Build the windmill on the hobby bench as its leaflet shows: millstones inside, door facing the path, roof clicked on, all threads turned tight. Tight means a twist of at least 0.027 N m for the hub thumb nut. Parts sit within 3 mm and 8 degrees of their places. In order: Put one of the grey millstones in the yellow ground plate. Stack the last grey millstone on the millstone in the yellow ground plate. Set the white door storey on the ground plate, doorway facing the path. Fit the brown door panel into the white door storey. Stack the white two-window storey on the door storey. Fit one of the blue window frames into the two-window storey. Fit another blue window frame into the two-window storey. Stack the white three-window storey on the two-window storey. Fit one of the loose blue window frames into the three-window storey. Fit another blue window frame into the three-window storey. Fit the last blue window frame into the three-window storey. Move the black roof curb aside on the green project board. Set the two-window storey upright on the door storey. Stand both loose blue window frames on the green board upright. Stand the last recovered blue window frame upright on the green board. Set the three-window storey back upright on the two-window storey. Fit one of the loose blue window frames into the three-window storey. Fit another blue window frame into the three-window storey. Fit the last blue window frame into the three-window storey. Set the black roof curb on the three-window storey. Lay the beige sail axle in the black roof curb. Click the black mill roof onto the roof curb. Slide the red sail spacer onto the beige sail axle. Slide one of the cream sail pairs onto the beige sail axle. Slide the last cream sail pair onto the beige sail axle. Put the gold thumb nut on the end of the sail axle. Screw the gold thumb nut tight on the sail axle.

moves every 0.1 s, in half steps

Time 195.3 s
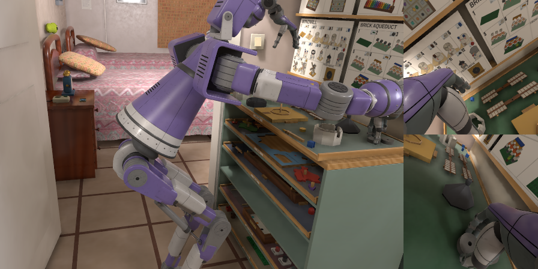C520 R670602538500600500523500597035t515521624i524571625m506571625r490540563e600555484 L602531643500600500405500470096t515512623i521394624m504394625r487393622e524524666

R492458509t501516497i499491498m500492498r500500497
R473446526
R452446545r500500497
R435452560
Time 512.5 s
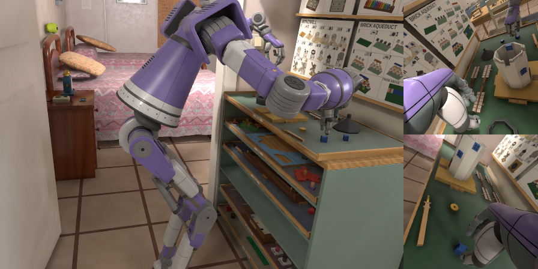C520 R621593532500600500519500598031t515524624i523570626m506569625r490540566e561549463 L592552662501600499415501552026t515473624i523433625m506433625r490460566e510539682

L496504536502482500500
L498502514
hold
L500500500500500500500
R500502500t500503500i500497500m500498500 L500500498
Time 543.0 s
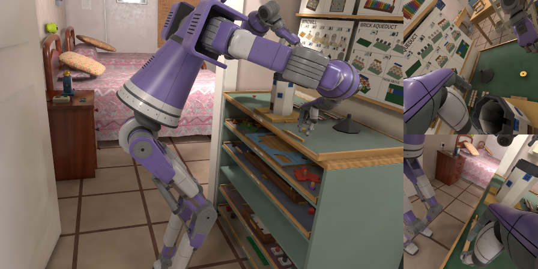C520 R599595530481598493464500593012t515525624i516560626m506543574r490540566e570530463 L597542609508598516412500547096t515511624i524396625m506396625r490460566e541538665

Rt500505500
Rt500505500
Rt500505500
Rt500505500
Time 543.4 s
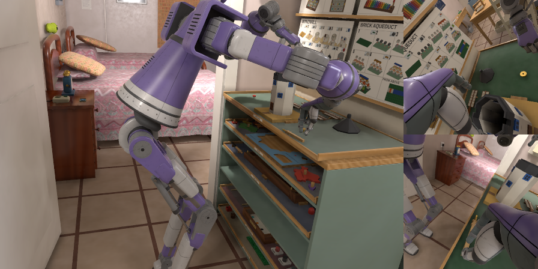C520 R599595530481598493464500593004t515531624i516556626m506543574r490540566e570530463 L597542609508598516412500547096t515511624i524396625m506396625r490460566e541538665

Rt500505500
R496508499t500501500
R490524496t500505498i501495498m500500499
R488532496t500503500i500501500m500501500
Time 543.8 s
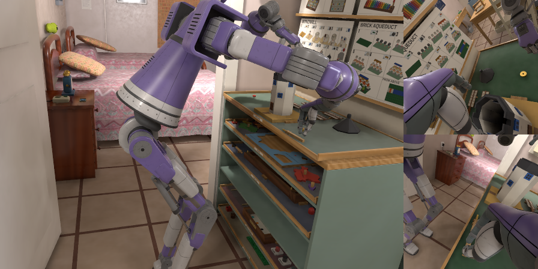C520 R598597530481598493464500593000t515535624i516555625m506543574r490540566e570530463 L597542609508598516411500547096t515511624i524396625m506396625r490460566e541538665

R490528496i500501500m500500501
R494520499m500500501
R496518499
R498512500
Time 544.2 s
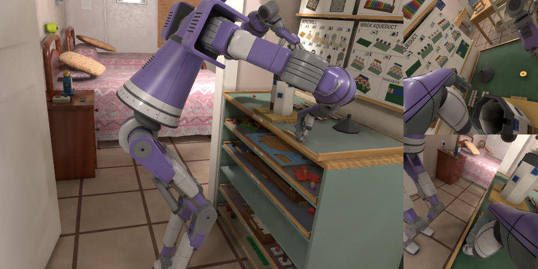C520 R597602529481598493464500593000t515538624i516556625m506544575r490540566e569532463 L597542609508598516411500547096t515511624i524396625m506396625r490460566e541538665

hold
hold
hold
R508502499
R518502501
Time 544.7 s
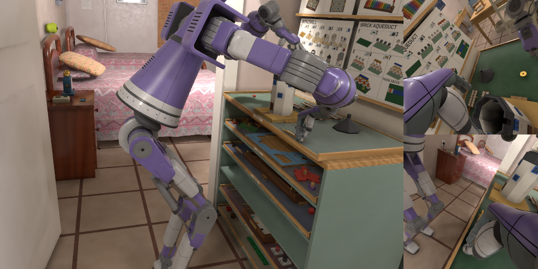C520 R598602529481598493464500593000t516538624i516556625m506544575r490540566e569532463 L597542609508598516411500547096t515511624i524396625m506396625r490460566e541538665

R528502503t499499500
R534502502
R532502501
R530500501t498498500
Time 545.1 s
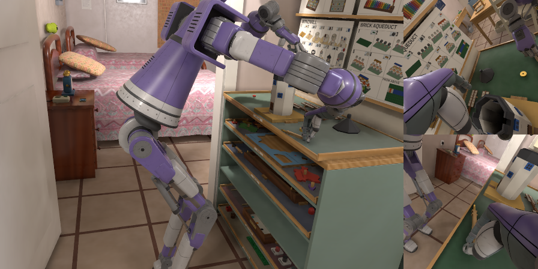C520 R604602529481598493464500593000t516539624i516556625m506544575r490540566e572534466 L597542609508598516411500547096t515511624i524396625m506396625r490460566e541538665

R518500501
Rt498498500
hold
hold
R502486500e504488501
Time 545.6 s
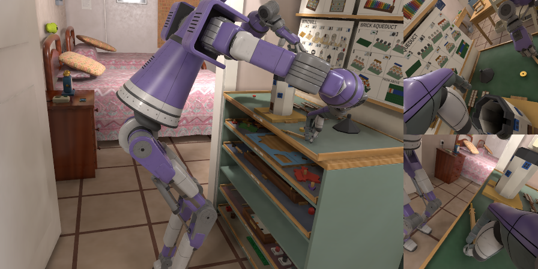C520 R606602530481598493464500593000t514537624i516556625m506544575r490540566e573534468 L597542609508598516411500547096t515511624i524396625m506396625r490460566e541538665

R502472500t500499501
R502464502t501500500
R500466502t501501500
R500476502
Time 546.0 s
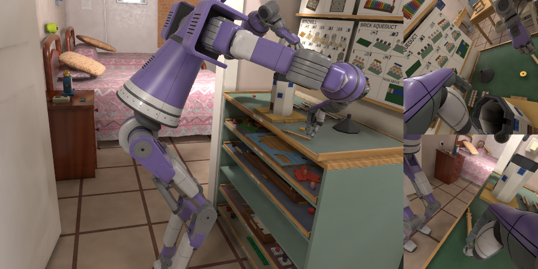C520 R606596530481598493464500593000t515537624i516556625m506544575r490540566e573531467 L597542609508598516412500547096t515511624i524396625m506396625r490460566e541538665

hold
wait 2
Rt500499500i500503501
Rt500489502i499515503m500499509
Rt500473503i502529503m499512532
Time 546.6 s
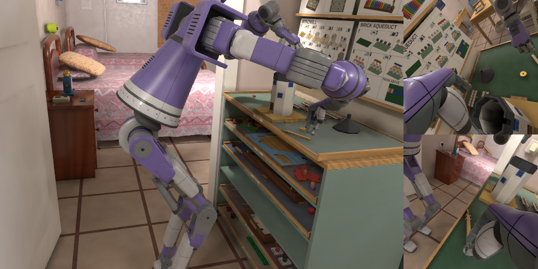C520 R606595530481598493464500593002t515535625i516560627m506543576r490540566e573531467 L597542609508598516411500547096t515511624i524396625m506396625r490460566e541538665

Rt501464501i505537500m498541547
Rt501464498i507534497m500555540
Rt501476497i506521496m501546519
Rt500485497i504512497m502524503
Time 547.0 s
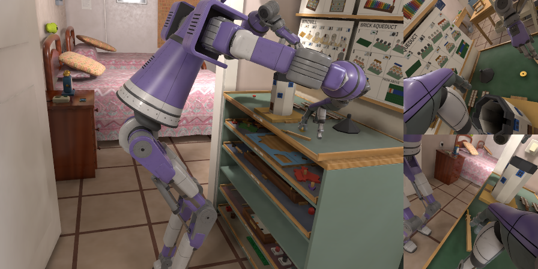C520 R606595530481598493464500593087t516495625i522601626m505593626r490540566e573531467 L597542609508598516411500547096t515511624i524396625m506396625r490460566e541538665

Rm501513499
hold
hold
R496496512496514499500t499506501i500494501m500492500 L500496535495500503500
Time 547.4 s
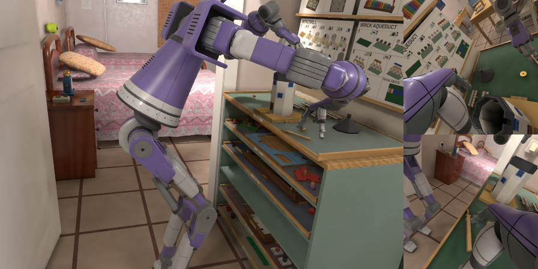C520 R606595530481598493464500593096t515488623i524606624m506605625r490540566e573531467 L597542609508598516411500547096t515511624i524396625m506396625r490460566e541538665

R490494523494532497500t500512501i500489501m500488500 L500492571491500505500
R487492530491546494500t500515501i500488501m500488500 L497488601489500504500
R485492532491552492500t500513500i500488500m500488500 L496488613489502504500
R485490528491554490500t500512500i500488500m500488500 L498486619489502506500
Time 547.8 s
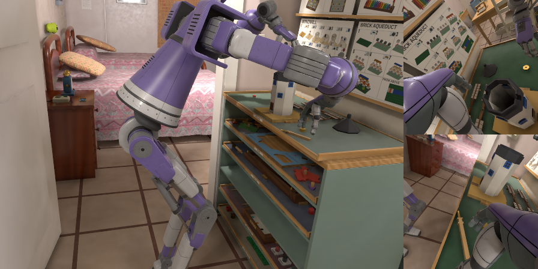C520 R604593536482598492492507599074t515503624i524593625m506592625r490540566e570529463 L597540627505599509412500547096t515511624i524396625m506396625r490460566e530538673

R486490524493552491500t500513500i500488500m500488500 L498488619489500506500
R489492518495548491500t500513500i500488500m500488500 L499488605489500506500
R489494516498544489500t500511500i500488500m500488500 L497490589489500504500
R490494513500542488500t500509500i500488500m500488500 L500494551493500503500
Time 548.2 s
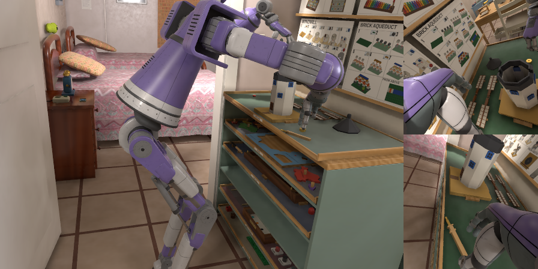C520 R601592540486599493527510596044t515518624i524577626m506576625r490540566e565526458 L597538649501600501412501548096t515511624i524396625m506396625r490460566e522536679

R490496509502542488500t500509500i500489500m500493500 L499500518
R493498505502540490500t500502500i500495500m500495500
R493500505504538490500t500503500i500496500m500497500
R495502503504538488500m500499500e491496494
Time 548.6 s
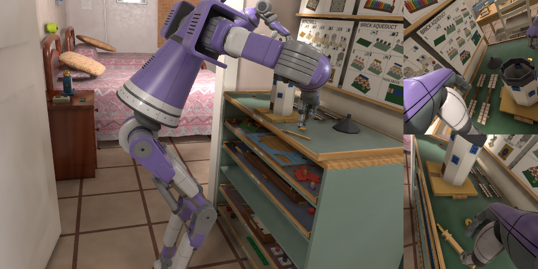C520 R600591541493600497554506584029t515524625i524568626m506568625r490540566e562526455 L596538651500600500412500548096t515511624i524396625m506396625r490460566e521536679

R496506501504538488500t500506499i499496499m500497499r500501499
R498512502502534490500t500501500i500499500m500499500r500501500
R498522502501530494500t500504499i500498499m500497499
R500516502501518496500t499500500i500501500m500500501r500500501
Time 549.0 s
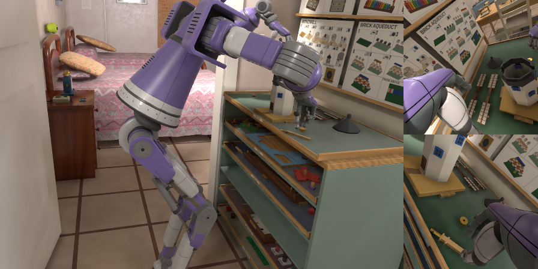C520 R599594542499600500573500568023t515527624i524565625m506566625r490541565e561527455 L596538651500600500412500548096t515511624i524396625m506396625r490460566e521536679

R500506500i500501500
Rt500499501
hold
R500502500t500502500i500498500m500498499
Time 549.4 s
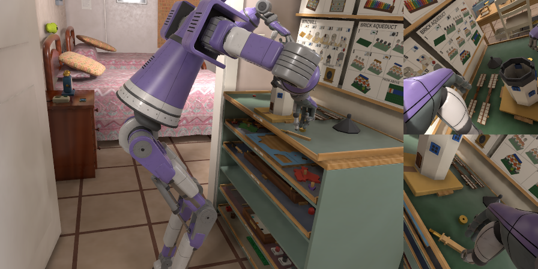C520 R599595542500600500575500566024t515527625i524566625m506566626r490540566e561528455 L596538651500600500412500548096t515511624i524396625m506396625r490460566e521536679

R500518500t500504499i500499500m500497499
R500534500t501510497i499496499m500494498r500500498
R500538500t500501500i500501500m500499500r500499500
R500534500t500505499i500498499m500499499r500500499
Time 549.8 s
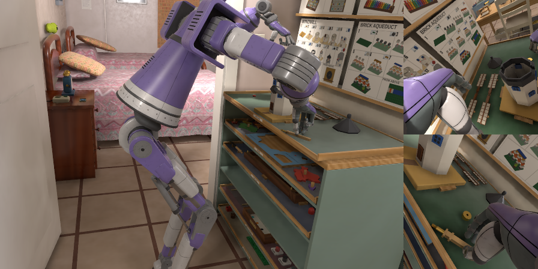C520 R600601542500600500575500566015t515533623i523564625m506562624r490540565e562530456 L596538651500600500412500548096t515511624i524396625m506396625r490460566e521536679

R500520500t501507498i500496499m500498499r500500497
Rt501510497i499495499m500496498r500500497
Rt500496501i500503501m500502501r500500502
Rt499491503i501503502m500503502
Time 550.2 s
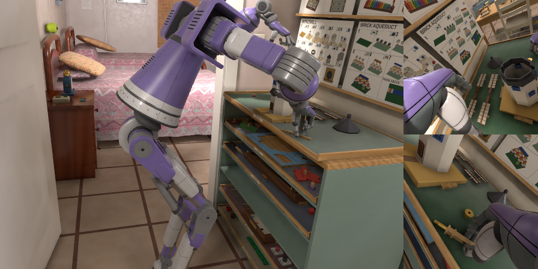C520 R600603542500600500575500566011t516536623i523562624m506562624r490540564e562531457 L596538651500600500412500548096t515511624i524396625m506396625r490460566e521536679

R500498500t499489503m500504502
R500486500t499494502i501502501m500501501
R500472500t500496501
R500460500t500500499
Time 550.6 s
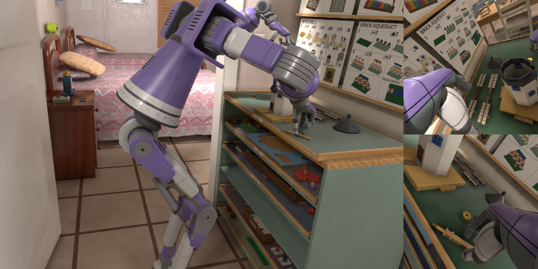C520 R600599542500600500575500566021t515528625i524564626m506564626r490540566e562530456 L597538651500600500412500548096t515511624i524396625m506396625r490460566e521536679

R498462500t500502500i500499500
R500478500t500502500
Rt500501500
R500500500
hold
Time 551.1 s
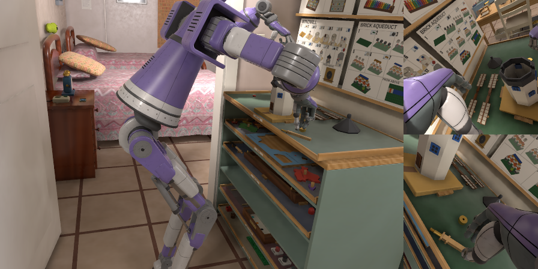C520 R599595542500600500575500566019t515530625i524563626m506564626r490540566e561528455 L596538651500600500412500548096t515511624i524396625m506396625r490460566e521536679

R500502500i500501500
R502518500
R504534503500500502500
R501540504
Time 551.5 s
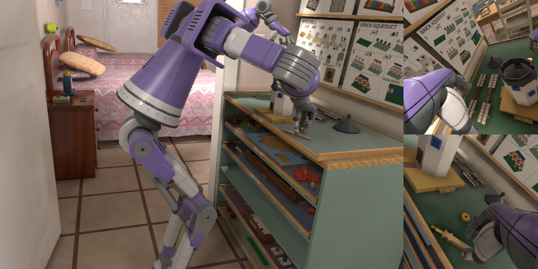C520 R600599542499600500575501566019t515530625i524564626m506564626r490540566e562529456 L596538651500600500412500548096t515511624i524396625m506396625r490460566e521536679

R502534502
R500520500
hold
Rm500501500
Ri499500500
Rt500503500i499496500m500497500
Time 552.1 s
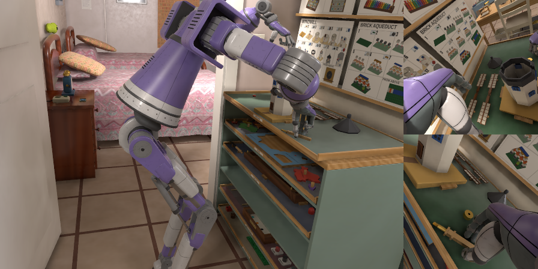C520 R600602543500600500575500566019t515530625i524564626m506564625r490540566e563531457 L596538651500600500412500548096t515511624i524396625m506396625r490460566e521536679

Rt500505500i500494500m500495500
Rt500506500m500495500
Rt500505500i500493500m500494500
Rt500505500i500493500m500494500
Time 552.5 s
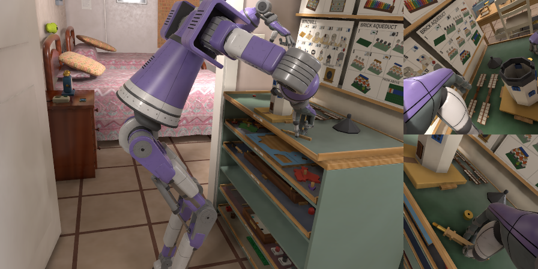C520 R600602543500600500575500566008t515535625i524559626m506558626r490540566e563531457 L596538651500600500412500548096t515511624i524396625m506396625r490460566e521536679

Rt500503500i500493500m500497500
Rt500505498i499495498m500497498
Rt501513495i498493497m499494497r500500498
Rt502521492i497490495m499491495r500500497
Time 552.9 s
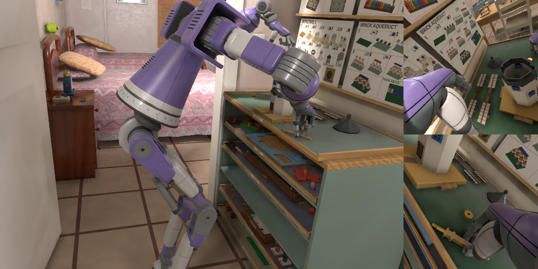C520 R600602543500600500575500566006t515536624i524556626m506557626r490540565e562531457 L596538651500600500412500548096t515511624i524396625m506396625r490460566e521536679

Rt503523491i497489495m499490495
R498500498r500500497
R498480500500498500500r500500497
R499454504500494500500
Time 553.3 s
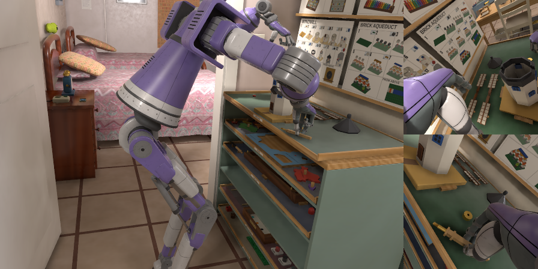C520 R600600543500600500574500567005t515537624i523556626m506556625r490540561e562531457 L597538651500600500412500548096t515511624i524396625m506396625r490460566e521536679

R501430520500484500500m500490495r500500497
R500416536500474500500e520470511
R497412552500470500500r500501497
R496414562500468500500
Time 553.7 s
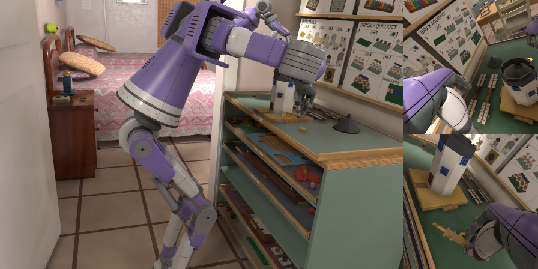C520 R599583551500600500561500579005t515537624i523556626m507556625r490541558e566525458 L596538651500600500412500548096t515511624i524396625m506396625r490460566e521536679

R496418570500466500500
R498422575500466500500r500501498
R497426579500466502500
R495428580500466502500
